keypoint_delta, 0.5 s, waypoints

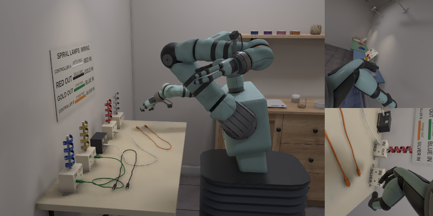R -100 550 1805, -29 75 60, -90 0 -43, 16, tips 15 20 91, 15 59 91, 5 37 62. L 98 151 842, -94 30 15, 15 -4 99, 81, tips 13 10 103, 18 -89 104, 3 -89 105. Base. Camera 659, 0 28 96, 100 0 0

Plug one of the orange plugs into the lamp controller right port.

R500556505510510491502510488t500500500m500500500 L500499501500501499499501499t500500500 B500500500
